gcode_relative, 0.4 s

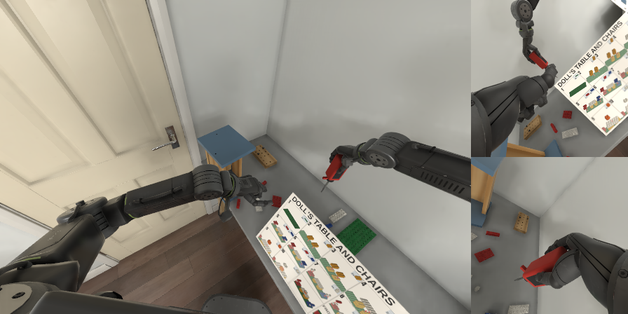R 564 -314 1127, 2 -3 -100, 98 17 1, 36, tips 15 17 105, 19 66 107, 5 64 107, -11 63 104, -23 56 92. L 401 -23 1111, 10 -18 -98, -49 85 -20, 0, tips 62 -73 57, 18 -35 54, 4 -52 63, -8 -31 49, -17 -31 46. Base. Camera 123 -1 1599, 68 9 -73, 12 -99 -1

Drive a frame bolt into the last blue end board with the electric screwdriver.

T1 G91 G1 X4.0 Y2.8 Z-1.2 A-0.2 B0.2 C0.0 S20.6
T2 G91 G1 X3.9 Y2.8 Z-1.4 A-0.2 B0.2 C0.0 S0.0
M100 (base) 75.7 40.8 5.7
